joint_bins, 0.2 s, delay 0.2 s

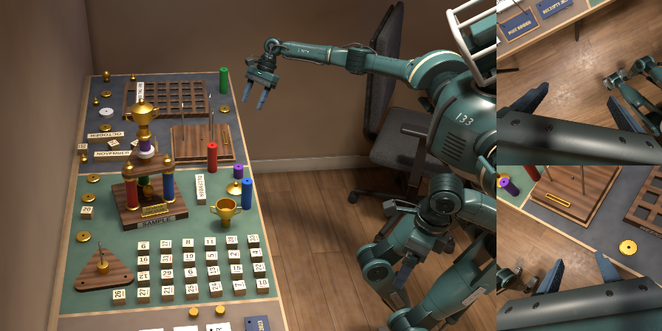R joints 54 64 -41 40 -82 78 -71, 515 -597 79, 41 33 -85, 62 -79 -1, 58. L joints 136 80 -116 106 -75 99 -15, 393 404 276, 10 -10 -99, -66 -75 0, 110. Torso joints 332. Base. Camera 937 1213 1202, -18 -78 -60, -98 20 4

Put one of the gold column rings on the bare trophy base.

125 128 129 130 125 108 155 135 128 128 128 128 128 128 128 255 128 128 128 128
